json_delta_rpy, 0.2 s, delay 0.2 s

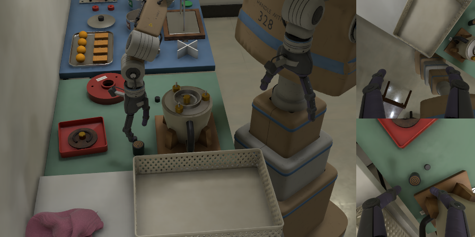R 496 -182 96, -1 0 -100, -91 -41 1, 62, tips 0 -39 146, 0 39 146. L 332 223 381, 0 0 -100, 0 -100 0, 126, tips 0 75 146, 0 -74 147. Base. Camera 1102 774 1103, -47 -59 -65, -78 63 0

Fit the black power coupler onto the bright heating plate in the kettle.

{"right": {"position": {"x": 0.3, "y": -0.1, "z": -1.5}, "rotation": {"roll": 0.1, "pitch": 0.3, "yaw": 0.5}}}
